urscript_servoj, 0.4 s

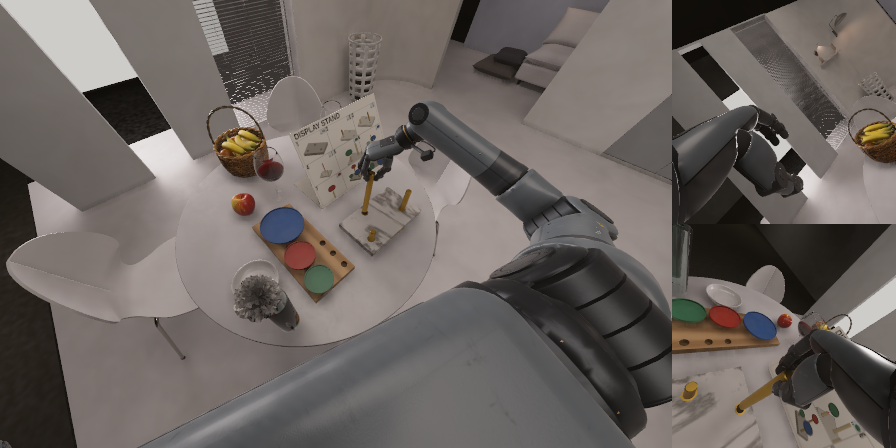R joints 12 64 -7 100 95 -70 -47, 544 -347 955, 4 8 -100, 50 86 8, 10, tips 18 34 123, 25 61 125, 6 61 124, -13 56 121. L joints 19 43 17 122 46 -67 5, 614 361 1238, 61 -9 -79, -77 19 -61, 60, tips 17 -9 124, 27 -85 125, 6 -85 125, -16 -85 121. Torso joints 705. Base. Head -24 55. Camera 116 -30 1448, 52 -23 -82, -41 -91 0
servoj([0.2140, 1.1107, -0.1270, 1.7453, 1.6663, -1.2135, -0.8208]) # right
rq_move(229) # right
set_thumb([0.018, 0.034, 0.123]) # right
set_index([0.025, 0.061, 0.125]) # right
set_middle([0.006, 0.061, 0.124]) # right
set_ring([-0.013, 0.056, 0.121]) # right
servoj([0.3346, 0.7426, 0.3006, 2.1220, 0.8113, -1.1762, 0.0843]) # left
rq_move(96) # left
set_thumb([0.017, -0.009, 0.124]) # left
set_index([0.027, -0.085, 0.125]) # left
set_middle([0.006, -0.085, 0.125]) # left
set_ring([-0.016, -0.085, 0.121]) # left
set_torso([0.705])
set_base([0.000, 0.000, 0.0000])
set_head([-0.4236, 0.9675])

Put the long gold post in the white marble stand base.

servoj([0.2013, 1.1022, -0.1293, 1.7338, 1.6626, -1.2051, -0.8422]) # right
rq_move(255) # right
set_thumb([0.022, 0.061, 0.111]) # right
set_index([0.024, 0.043, 0.117]) # right
set_middle([0.006, 0.050, 0.119]) # right
set_ring([-0.014, 0.056, 0.121]) # right
rq_move(95) # left
set_ring([-0.017, -0.086, 0.121]) # left
set_base([0.000, 0.000, -0.0002])
